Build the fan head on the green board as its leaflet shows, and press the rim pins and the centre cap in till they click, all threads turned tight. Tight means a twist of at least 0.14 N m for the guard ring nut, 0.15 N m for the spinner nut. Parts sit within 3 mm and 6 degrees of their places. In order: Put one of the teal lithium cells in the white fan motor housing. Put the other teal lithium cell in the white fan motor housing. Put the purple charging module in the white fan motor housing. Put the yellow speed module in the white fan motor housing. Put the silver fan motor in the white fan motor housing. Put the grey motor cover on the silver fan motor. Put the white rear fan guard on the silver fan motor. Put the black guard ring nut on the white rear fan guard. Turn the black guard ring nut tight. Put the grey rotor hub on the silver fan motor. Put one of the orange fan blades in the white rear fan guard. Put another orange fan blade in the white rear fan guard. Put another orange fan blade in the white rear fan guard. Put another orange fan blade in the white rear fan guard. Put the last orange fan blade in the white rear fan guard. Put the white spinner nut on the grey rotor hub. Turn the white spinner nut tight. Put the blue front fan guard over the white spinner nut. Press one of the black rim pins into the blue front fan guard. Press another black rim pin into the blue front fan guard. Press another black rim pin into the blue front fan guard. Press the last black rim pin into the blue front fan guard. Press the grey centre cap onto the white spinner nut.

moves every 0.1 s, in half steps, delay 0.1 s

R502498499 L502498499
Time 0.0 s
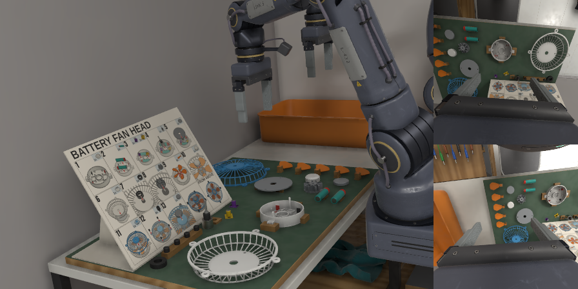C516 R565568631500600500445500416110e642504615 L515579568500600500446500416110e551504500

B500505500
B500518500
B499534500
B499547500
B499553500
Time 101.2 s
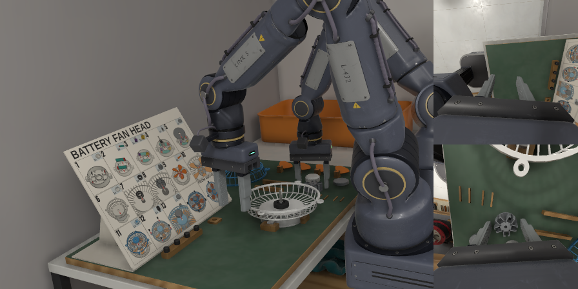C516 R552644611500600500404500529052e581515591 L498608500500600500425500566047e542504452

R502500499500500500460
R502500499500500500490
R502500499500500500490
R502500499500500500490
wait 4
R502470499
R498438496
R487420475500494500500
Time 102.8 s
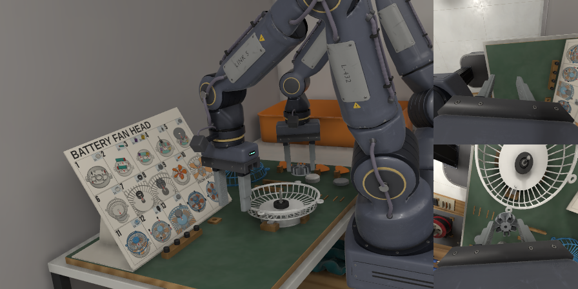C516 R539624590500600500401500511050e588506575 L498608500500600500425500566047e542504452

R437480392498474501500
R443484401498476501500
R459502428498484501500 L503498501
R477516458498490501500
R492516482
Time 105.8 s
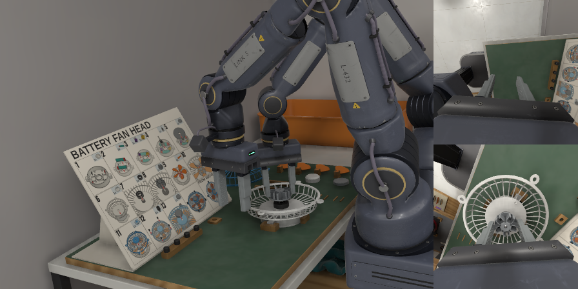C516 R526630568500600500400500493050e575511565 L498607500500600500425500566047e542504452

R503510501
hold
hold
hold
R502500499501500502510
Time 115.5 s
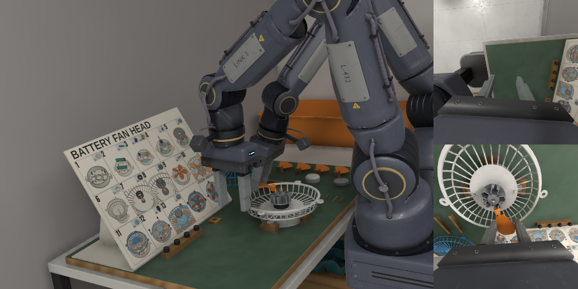C516 R512624570471594514449497414039e579509565 L498607500500600500425500566047e542504452

R502508499
R502504499
R501500497
R504500494500494500500
R505500491500488500500
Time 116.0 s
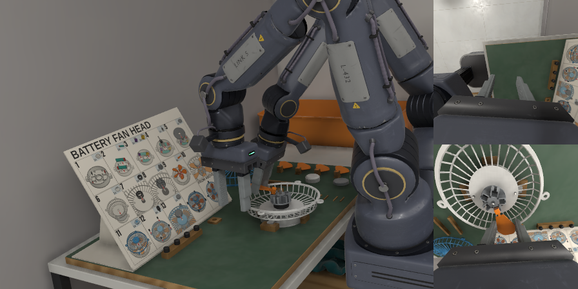C516 R512626570471594514449497414039e579509564 L498607500500600500425500566047e542504452

R504502494494484496500
R503504492486482493500
R504506494479480487500
R504506494476480485500
R501508493476482480500
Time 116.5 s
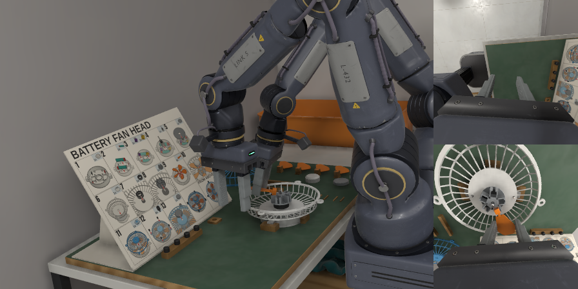C516 R513627568476597500464490407039e578513581 L498608500500600500425500566047e542504452

R501508493479482479500
R501508493485484481500
R502508495491488484500
R501504497496494491500
hold
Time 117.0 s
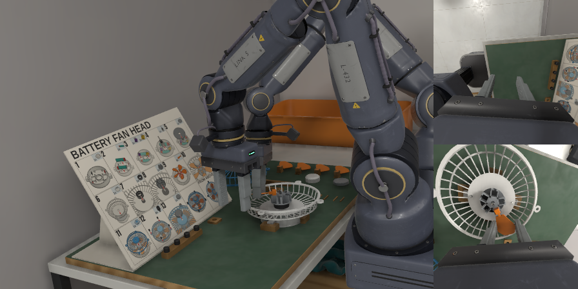C516 R512629566493598483474482405039e573520590 L498607500500600500425500566047e542504452

R502498499
hold
hold
hold
R502504495500486500500
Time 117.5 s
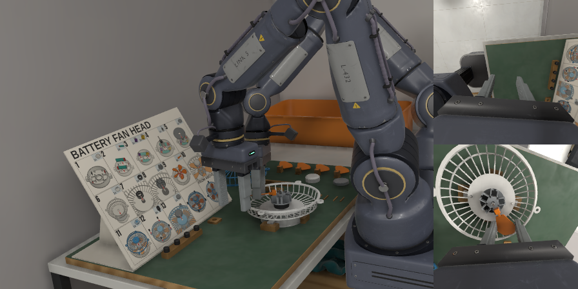C516 R512629566494598483474482405039e573520590 L498607500500600500425500566047e542504452

R503508488500472500500
R504510485500468500500
R507510486500468500500
R509508485500466500500
R508506488500468500500
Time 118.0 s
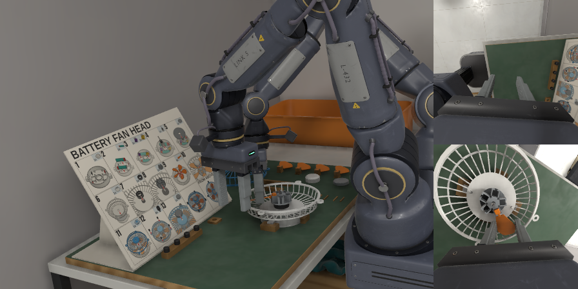C516 R513632563499598482498482402039e570523592 L498607500500600500425500566047e542504452

R505502491500480500500
hold
hold
hold
R503498501500500500510
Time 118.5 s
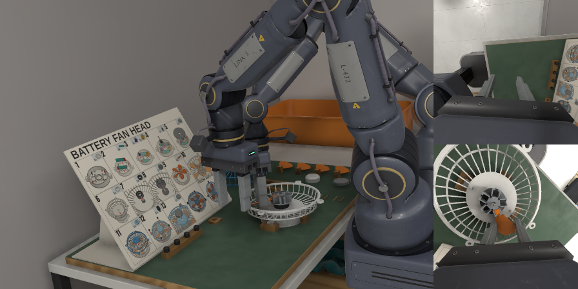C516 R514633562501598482510482402039e569524592 L498607500500600500425500566047e542504452

R503498501500500500508
hold
hold
hold
hold
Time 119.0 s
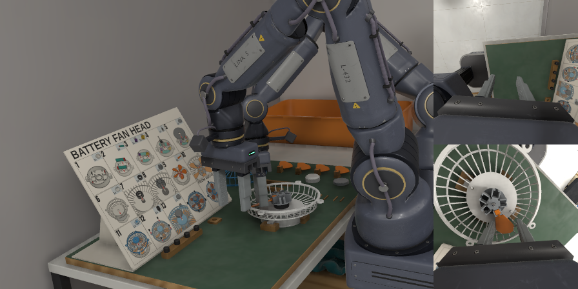C516 R514632562501598482510482402047e569524592 L498607500500600500425500566047e542504452

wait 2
R502472499
R506446504500504500500
R524438524504524498500
R544448550506548495500
R564474574508570492500
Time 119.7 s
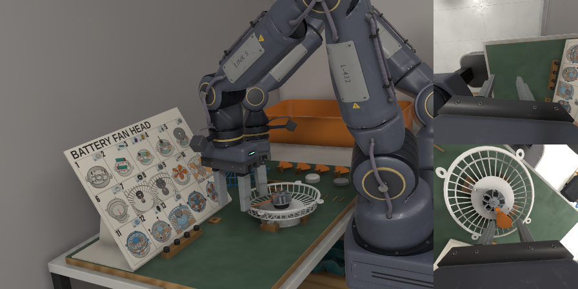C516 R517623565500599484499484401047e579516591 L498608500500600500425500566047e542504452

R575500589509584491500
R582514595510590493500
R581514593509590496500
R581514593507590497500
R579516594508590499500
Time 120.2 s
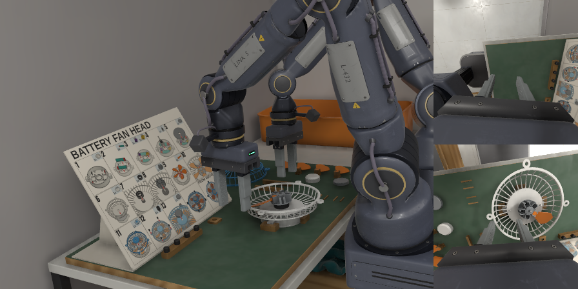C516 R536623589496600493429492430047e595509591 L498607500500600500425500566047e542504452

R578514592507588501500
R578514592507590501500
R581514593506590504500
R578514592505590506500
R582514595505590506500
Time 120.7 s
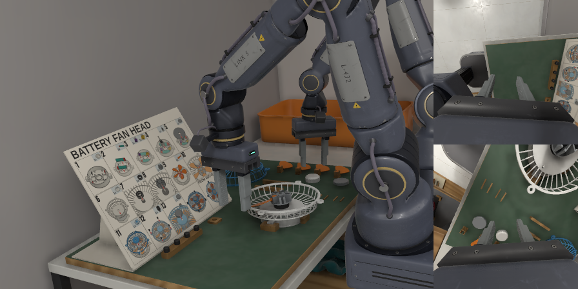C516 R557628613492600503400492506047e605506591 L498607500500600500425500566047e542504452

R579514594504588509500
R575512589503586512500
R570514583503580512500
R549522555503554507500
R526528530502530504500
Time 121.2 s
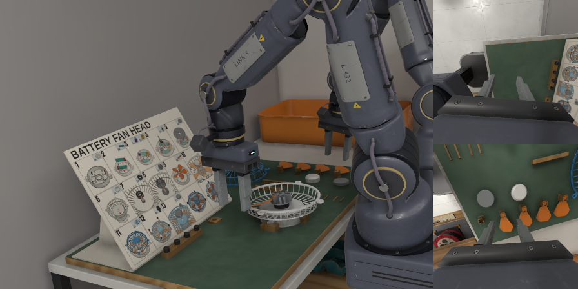C516 R577632637489599512433483573047e608508596 L498607500500600500425500566047e542504452

R511518510
hold
R501498497
hold
R499500498500500500500
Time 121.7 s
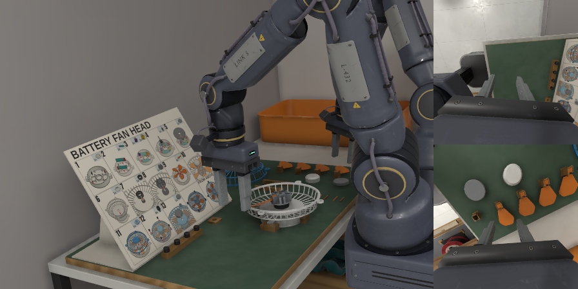C516 R579635639489598514439483578047e606509598 L498607500500600500425500566047e542504452

hold
R498512501
R495534504
R496546506
R496540506
